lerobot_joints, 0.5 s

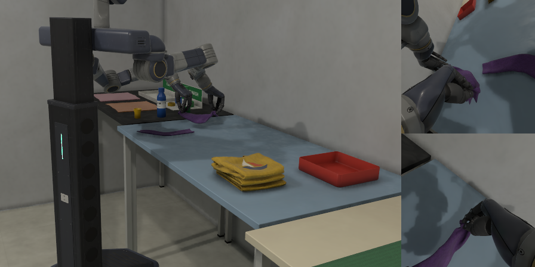R joints 3 94 -117 48 73 -64 84, 695 -78 91, 0 0 -100, 88 -47 0, 0, tips 15 42 125, 23 53 126, 3 50 125, -13 46 122, -28 49 109. L joints 18 67 -57 53 83 -80 -59, 598 58 90, 0 0 -100, -10 99 0, 0, tips 14 -40 125, 20 -51 126, 4 -50 125, -12 -47 121, -28 -49 110. Torso joints 547. Base. Camera -1165 -1418 564, 77 59 -25, 61 -79 2
{"right_j1.pos": 2.5, "right_j2.pos": 94.0, "right_j3.pos": -117.0, "right_j4.pos": 48.1, "right_j5.pos": 72.7, "right_j6.pos": -64.2, "right_j7.pos": 84.1, "right_grip.pos": 0, "right_thumb_x.pos": 14.9, "right_thumb_y.pos": 42.5, "right_thumb_z.pos": 124.9, "right_index_x.pos": 22.9, "right_index_y.pos": 53.4, "right_index_z.pos": 126.2, "right_middle_x.pos": 3.3, "right_middle_y.pos": 50.2, "right_middle_z.pos": 125.2, "right_ring_x.pos": -12.7, "right_ring_y.pos": 46.5, "right_ring_z.pos": 122.0, "right_little_x.pos": -28.1, "right_little_y.pos": 48.6, "right_little_z.pos": 109.1, "left_j1.pos": 17.7, "left_j2.pos": 66.9, "left_j3.pos": -56.7, "left_j4.pos": 53.0, "left_j5.pos": 82.7, "left_j6.pos": -80.1, "left_j7.pos": -59.3, "left_grip.pos": 0, "left_thumb_x.pos": 13.8, "left_thumb_y.pos": -39.6, "left_thumb_z.pos": 125.1, "left_index_x.pos": 20.3, "left_index_y.pos": -51.4, "left_index_z.pos": 125.9, "left_middle_x.pos": 3.6, "left_middle_y.pos": -50.0, "left_middle_z.pos": 125.0, "left_ring_x.pos": -12.1, "left_ring_y.pos": -47.1, "left_ring_z.pos": 121.3, "left_little_x.pos": -27.6, "left_little_y.pos": -49.2, "left_little_z.pos": 109.6, "t1.pos": 546.8, "forward.pos": 0.0, "left.pos": 0.0, "turn_left.pos": 0.0}

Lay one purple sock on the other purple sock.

{"right_j1.pos": 1.5, "right_j2.pos": 93.0, "right_j3.pos": -116.9, "right_j4.pos": 45.4, "right_j5.pos": 73.1, "right_j6.pos": -63.8, "right_j7.pos": 82.6, "right_grip.pos": 0, "right_thumb_x.pos": 19.1, "right_thumb_y.pos": 76.2, "right_thumb_z.pos": 107.4, "right_index_x.pos": 19.1, "right_index_y.pos": 34.0, "right_index_z.pos": 117.0, "right_middle_x.pos": 4.6, "right_middle_y.pos": 41.4, "right_middle_z.pos": 120.4, "right_ring_x.pos": -12.7, "right_ring_y.pos": 46.4, "right_ring_z.pos": 122.0, "right_little_x.pos": -28.0, "right_little_y.pos": 48.6, "right_little_z.pos": 109.1, "left_j1.pos": 16.8, "left_j2.pos": 67.2, "left_j3.pos": -56.4, "left_j4.pos": 50.6, "left_j5.pos": 83.0, "left_j6.pos": -79.9, "left_j7.pos": -60.7, "left_grip.pos": 0, "left_thumb_x.pos": 19.4, "left_thumb_y.pos": -75.0, "left_thumb_z.pos": 107.5, "left_index_x.pos": 19.3, "left_index_y.pos": -30.7, "left_index_z.pos": 116.4, "left_middle_x.pos": 5.3, "left_middle_y.pos": -41.5, "left_middle_z.pos": 120.2, "left_ring_x.pos": -12.1, "left_ring_y.pos": -47.0, "left_ring_z.pos": 121.3, "left_little_x.pos": -27.5, "left_little_y.pos": -49.2, "left_little_z.pos": 109.6, "t1.pos": 546.9, "forward.pos": -101.3, "left.pos": -32.1, "turn_left.pos": -1.7}
